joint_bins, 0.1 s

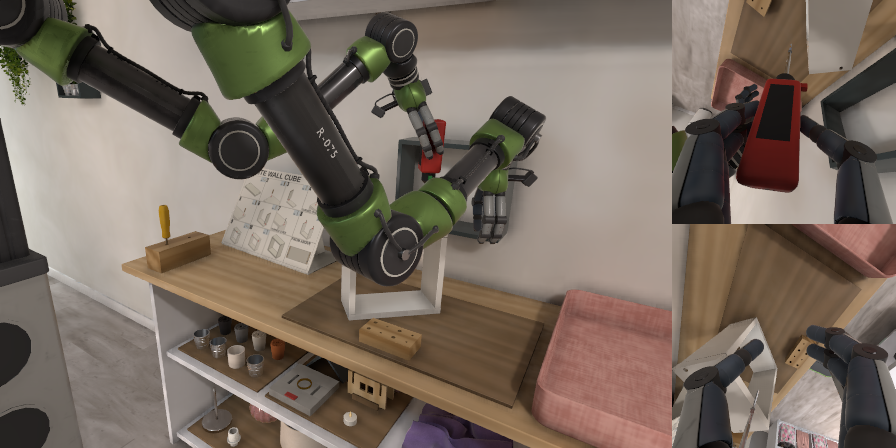R joints 20 28 95 33 -93 138, 640 -350 1044, 4 4 -100, -84 -54 -5, 47, tips 0 -31 144, 12 32 146, -12 33 146. L joints -41 50 81 -27 -94 -112, 635 -226 1204, 16 -40 -90, 88 48 -6, 35, tips 0 21 142, 12 -31 147, -12 -30 147. Torso joints 685. Base. Camera -209 -552 1314, 79 53 -30, 56 -83 1

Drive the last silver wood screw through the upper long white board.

133 117 134 151 141 119 66 128 128 128 128 128 128 128 127 128 132 138 110 125 133 137 40 128 128 127 128 128 129 128 128 129 128 128 128 128
